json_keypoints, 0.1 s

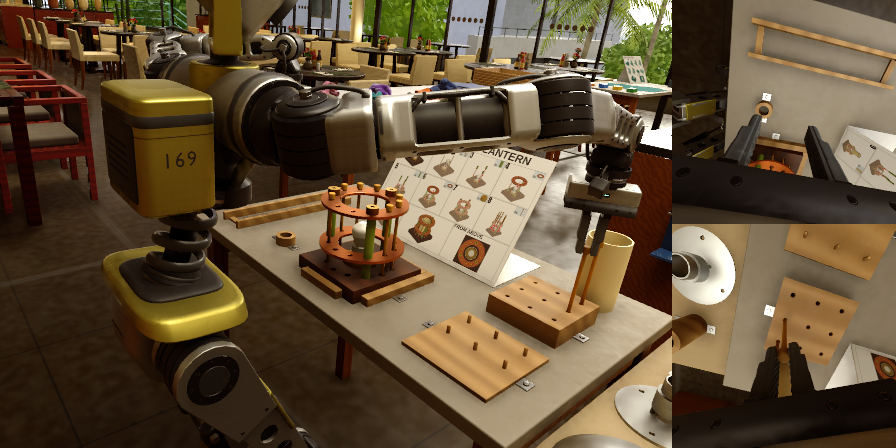R 564 -364 934, 0 0 -100, -53 85 -1, 12. L 346 300 1002, 1 0 -100, 100 1 1, 51. Base. Camera -325 -745 1297, 58 72 -38, 79 -61 7
{"right": {"points": [563.8, -363.4, 1053.9, 572.9, -377.5, 934.0, 555.8, -350.0, 933.8]}, "left": {"points": [345.0, 300.1, 1121.7, 381.4, 300.3, 1001.9, 310.0, 299.5, 1001.4]}, "base": [0.0, 0.0, 0.000]}

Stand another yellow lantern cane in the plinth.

{"right": {"points": [564.2, -362.5, 1066.9, 570.2, -371.5, 946.9, 559.5, -354.3, 946.8]}, "left": {"points": [345.1, 300.4, 1121.6, 381.6, 300.6, 1001.8, 310.2, 299.8, 1001.3]}, "base": [0.1, 0.0, 0.000]}
